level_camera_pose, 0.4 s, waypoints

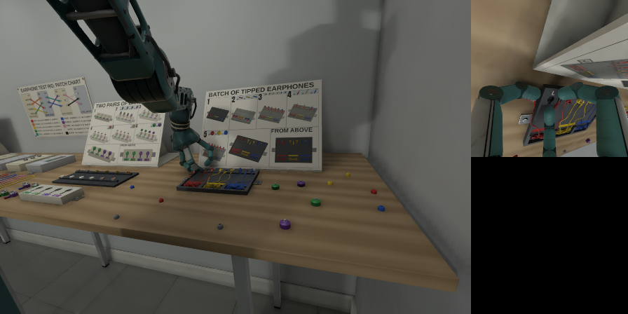R -139 243 673, 37 93 -9, 81 -36 -46, 32, tips 0 -25 136, 21 12 137, -21 12 136. Base. Camera 255, -3 30 95, 100 10 0
R465561418537593491581464454032t500500500i500500500m500500500 B500500500

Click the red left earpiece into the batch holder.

R462561417537593492581464454031i501500500m500499500
